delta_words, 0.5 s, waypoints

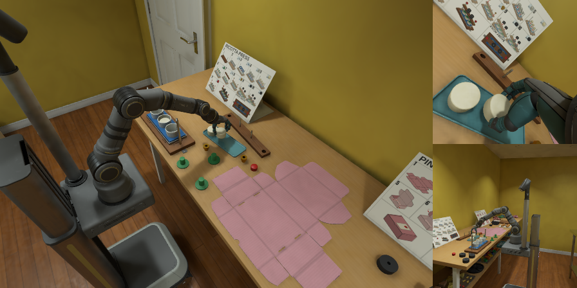R 18 836 928, 0 100 0, 87 0 49, 46, tips 13 11 105, 20 70 106, 6 70 105. Base. Camera 1780, 0 71 71, 100 0 0

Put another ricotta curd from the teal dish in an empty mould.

R left 153 up 66 away 14 tipnear 1 ccw 21 close 15t500505499i500497499m500497500 B500500500
